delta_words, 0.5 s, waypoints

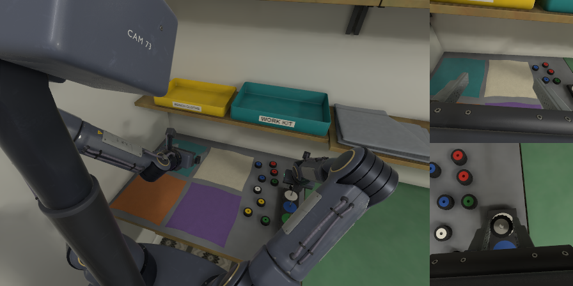R 348 731 634, 15 88 45, 95 0 -32, 37. L -87 536 631, 35 44 83, 92 0 -38, 110. Base. Camera 819, 1 62 78, 100 -1 0

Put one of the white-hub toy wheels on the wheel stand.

R right 1 down 10 away 1 tipaway 0 close 9 L right 0 B500500500
